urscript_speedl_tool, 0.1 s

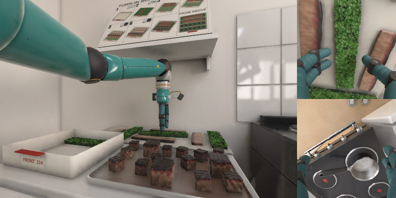R 351 -162 -34, 0 100 0, -69 0 72, 126, tips 0 -75 146, 12 74 147, -12 74 147. L 59 108 592, 1 100 0, -19 0 -98, 54, tips 0 36 146, 12 -35 146, -12 -35 146. Base. Head 46 0. Camera 1007, 0 0 100, 100 0 0

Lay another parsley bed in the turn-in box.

speedl(in_tool([0.000, 0.000, 0.000, 0.00, 0.00, 0.00]), a=5) # right
rq_move(0) # right
set_thumb([0.000, 0.000, 0.000]) # right
set_index([0.000, 0.000, 0.000]) # right
set_middle([0.000, 0.000, 0.000]) # right
speedl(in_tool([-0.010, -0.002, 0.030, 0.02, -0.05, 0.00]), a=5) # left
rq_move(144) # left
set_thumb([0.000, 0.000, 0.000]) # left
set_index([0.000, 0.000, 0.000]) # left
set_middle([0.000, 0.000, 0.000]) # left
set_base([0.000, 0.000, 0.00])
set_head([0.00, 0.00])
